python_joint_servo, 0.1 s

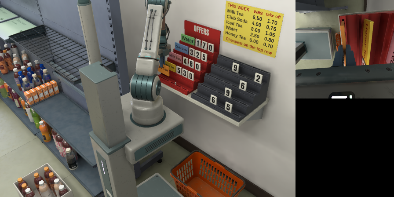R joints -34 38 11 103 -11 41 -43, 437 347 120, 0 -1 -100, 100 8 0, 5. Torso joints 577. Base. Camera -551 -884 1016, 46 67 -58, 79 -61 -7
arm.servo_j([-0.600, 0.656, 0.195, 1.797, -0.190, 0.713, -0.749])
arm.gripper.move(0.005)
torso.move(0.577)
base.move(0.000, 0.000, 0.000)

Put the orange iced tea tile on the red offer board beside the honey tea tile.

arm.servo_j([-0.605, 0.680, 0.190, 1.802, -0.196, 0.681, -0.742])
arm.gripper.move(0.000)
